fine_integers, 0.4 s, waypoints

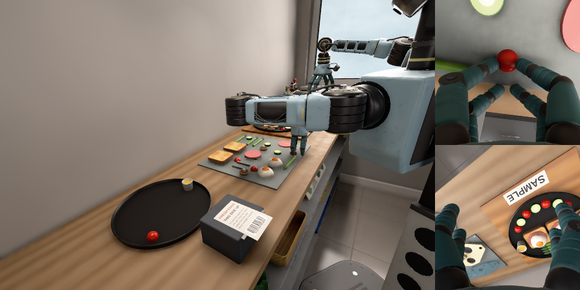R 564 -217 218, 0 0 -100, 0 100 0, 112, tips 19 -66 131, 19 66 131, -19 66 131, -19 -66 131. L 354 95 23, 0 0 -100, 67 -74 0, 18, tips 19 16 131, 19 -17 131, -19 -11 129, -19 11 129. Base. Camera -271 673 418, 87 -30 -39, -35 -93 -8
56375,-21656,21832,-16,-31390,17,11170,1857,-6586,13115,1857,6571,13121,-1857,6570,13121,-1857,-6570,13121,35438,9474,2295,29314,11275,-3,1764,1876,1645,13053,1857,-1740,13103,-1857,-1140,12899,-1857,1098,12929,0,0,0

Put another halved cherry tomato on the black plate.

56359,-21660,21849,-17,-31401,24,11170,1857,-6583,13116,1857,6567,13123,-1857,6567,13123,-1857,-6567,13123,35469,9558,3310,29339,11211,-8,288,1877,1204,12935,1857,-1045,12894,-1857,-1034,12871,-1857,997,12901,-5,-12,1
